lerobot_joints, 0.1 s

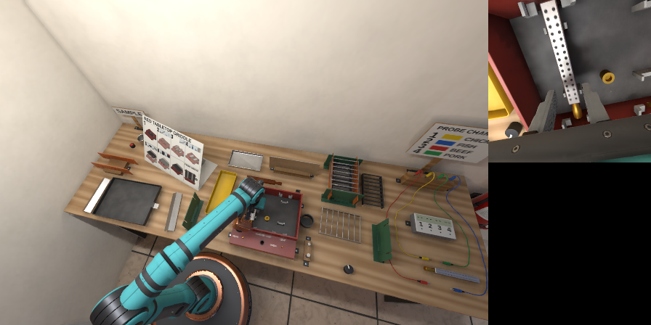R joints 23 -11 112 0 79 151, 502 -188 948, 0 0 -100, 11 -99 0, 37. Base. Camera 188 -333 1957, 46 24 -86, 35 -94 -7
{"j1.pos": 23.0, "j2.pos": -11.1, "j3.pos": 111.9, "j4.pos": -0.1, "j5.pos": 78.9, "j6.pos": 150.9, "grip.pos": 34, "forward.pos": 0.0, "left.pos": 0.0, "turn_left.pos": 0.0}

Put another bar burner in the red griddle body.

{"j1.pos": 23.0, "j2.pos": -11.3, "j3.pos": 107.3, "j4.pos": -0.1, "j5.pos": 83.8, "j6.pos": 150.9, "grip.pos": 34, "forward.pos": 0.0, "left.pos": 0.0, "turn_left.pos": 0.0}
